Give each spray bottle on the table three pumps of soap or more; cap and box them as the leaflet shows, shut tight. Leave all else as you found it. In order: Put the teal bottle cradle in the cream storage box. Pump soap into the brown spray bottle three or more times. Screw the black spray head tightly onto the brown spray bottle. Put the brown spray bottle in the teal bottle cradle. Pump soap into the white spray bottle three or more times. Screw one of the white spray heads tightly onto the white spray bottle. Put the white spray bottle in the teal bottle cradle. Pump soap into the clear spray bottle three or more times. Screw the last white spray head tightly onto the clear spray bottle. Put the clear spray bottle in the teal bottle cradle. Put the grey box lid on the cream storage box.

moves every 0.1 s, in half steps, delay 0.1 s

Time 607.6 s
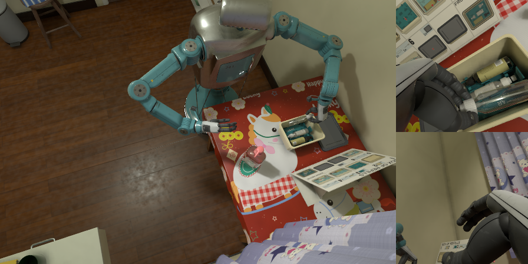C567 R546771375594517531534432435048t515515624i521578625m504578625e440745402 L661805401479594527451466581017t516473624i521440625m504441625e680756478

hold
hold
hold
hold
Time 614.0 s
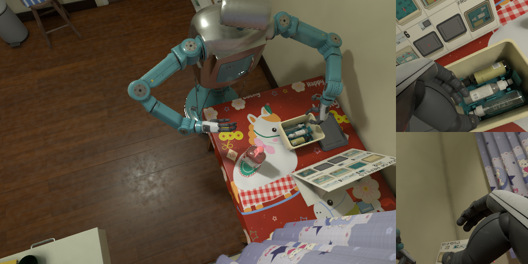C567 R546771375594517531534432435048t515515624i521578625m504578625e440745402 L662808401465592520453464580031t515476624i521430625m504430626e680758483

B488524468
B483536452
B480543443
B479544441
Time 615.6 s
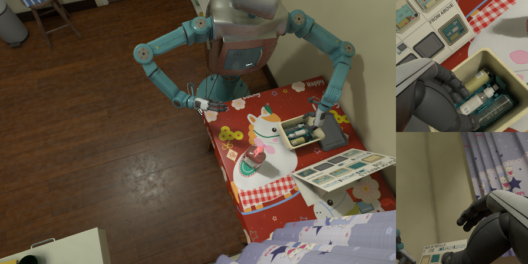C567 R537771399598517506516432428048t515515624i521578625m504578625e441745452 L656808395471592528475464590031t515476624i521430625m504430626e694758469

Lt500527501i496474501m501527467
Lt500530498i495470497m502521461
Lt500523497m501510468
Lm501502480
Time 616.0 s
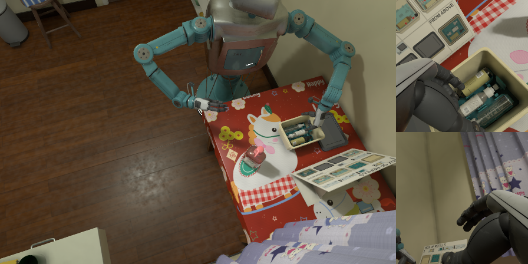C567 R537771399598517506516432428048t515515624i521578625m504578625e441745452 L656808395471592528475464590055t515500626i518405627m505455596e695758469

Lm500501490
Lm500500494
hold
hold
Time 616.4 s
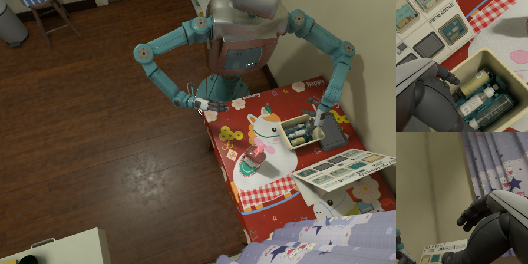C567 R537771399598517506516432428048t515515624i521578625m504578625e441745452 L656808395471592528475464590071t515512623i515395624m506457575e695758469

Lt501493501i500509502
Lt501487502i500515502
Lt501485500i500517497
Lt500488495i500512492
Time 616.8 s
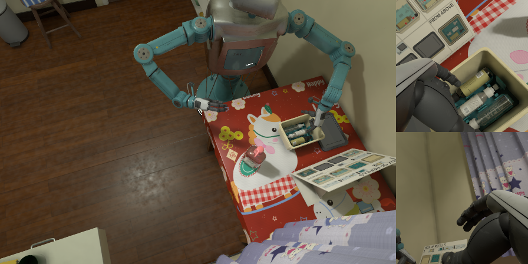C567 R537771399598517506516432428048t515515624i521578625m504578625e441745452 L656808395471592528475464590062t515506624i515402625m506456574e695758469

Lt500490490i500511485
Lt500488483i501510485
Lt500490486i501510490
Lt500489491i500503496
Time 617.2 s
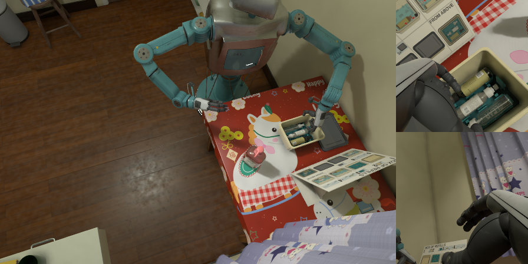C567 R537771399598517506516432428048t515515624i521578625m504578625e441745452 L656808395471592528475464590036t516490616i516421612m506456574e695758469

Lt500496496i500503499
Lt500496499i500503500
Lt500500499i500502499
Lt500495499i501505498m500500498
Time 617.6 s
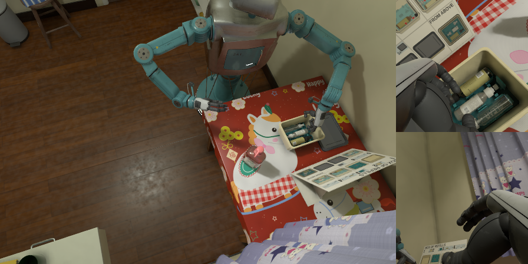C567 R537771399598517506516432428048t515515624i521578625m504578625e441745452 L656808395471592528475464590025t516481606i516426607m506456574e695758469

Lt500499500i500501500m501500500
Lt500497500i500504500m500500499
Lt501501501i500499502m500500501
Lt500499500i500502500
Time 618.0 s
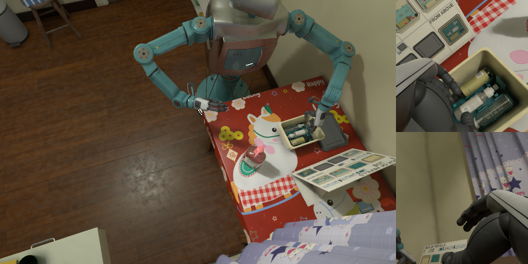C567 R537771399598517506516432428048t515515624i521578625m504578625e441745452 L656808395471592528475464590021t516478606i517429607m506456574e695758469

Lt501500500i500498500
hold
Lt500501500
hold
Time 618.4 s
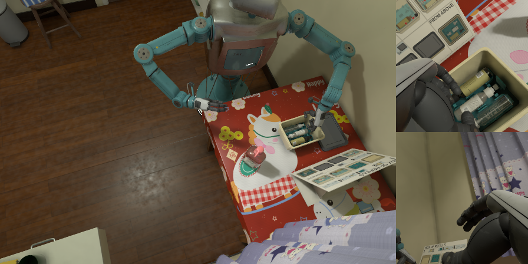C567 R537771399598517506516432428048t515515624i521578625m504578625e441745452 L656808395471592528475464590020t517478606i517429607m506456574e695758469

hold
hold
hold
hold
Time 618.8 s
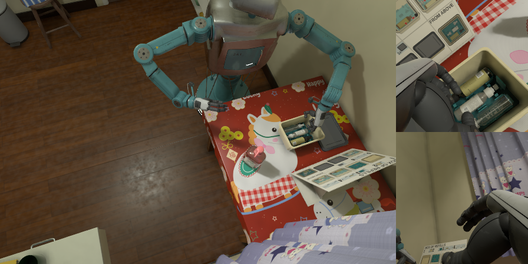C567 R537771399598517506516432428048t515515624i521578625m504578625e441745452 L656808395471592528475464590021t517478606i517428607m506456574e695758469

L504500499500496498500
L516500497501484494500
L530500496502472489500
L540502495501466487500
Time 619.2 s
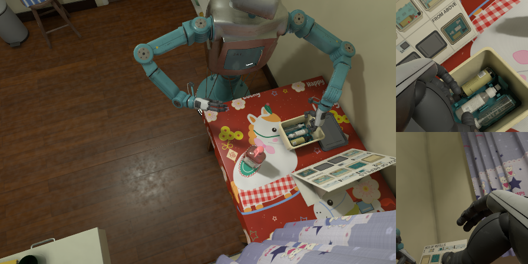C567 R537771399598517506516432428048t515515624i521578625m504578625e441745452 L657808394472592527470465589021t517478606i517428607m506456574e695758469

L545504499501464485500
L549506500501464485500
L551508501499466486500
L556512502499466486500
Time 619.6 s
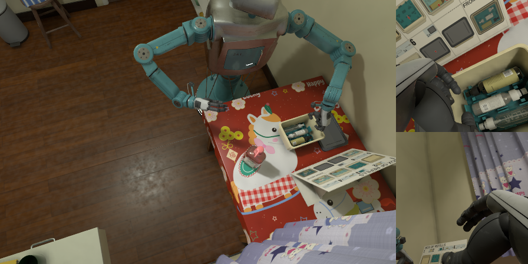C567 R537771399598517506516432428048t515515624i521578625m504578625e441745452 L667809394475594521445468577021t517478606i517428607m506456574e695757470

L560514503501464485500
L564516505501464485500
L565518507499466486500
L568522510499466486500
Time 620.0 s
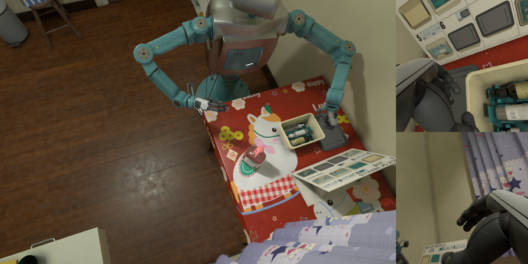C567 R537771399598517506516432428048t515515624i521578625m504578625e441745452 L679811394480597515424475560021t517478606i517428607m506456574e695758471

L570524512499466486500
L572526513499464486500e501500504
L574526513497464486500e500500502
L572528513497466484500
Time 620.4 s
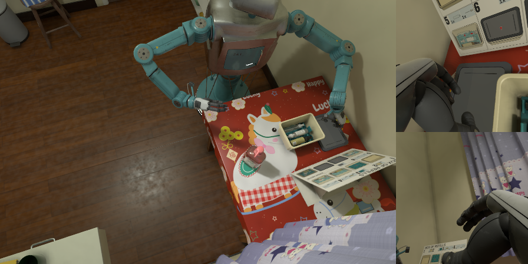C567 R537771399598517506516432428048t515515624i521578625m504578625e441745452 L694817396486598510409483539021t517478606i517428607m506456574e696758472

L571534515499466484500
L569538516497464486500
L565540517497464486500
L559542516495466487500
